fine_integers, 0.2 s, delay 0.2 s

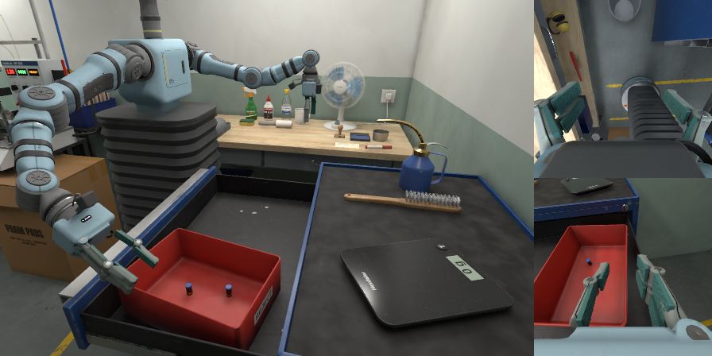R 366 -694 972, 85 -11 -52, -15 -99 -5, 44. L 552 212 1034, 0 0 -100, 0 -100 0, 120. Camera 689 -1040 1339, -22 88 -42, 97 24 -1
36635,-69383,97250,26954,-2388,15281,4392,55206,21167,103411,-31405,6,-3,12000

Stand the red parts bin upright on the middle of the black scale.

36836,-69789,97052,26753,-2353,14617,4394,55192,21187,103409,-31412,6,0,12000
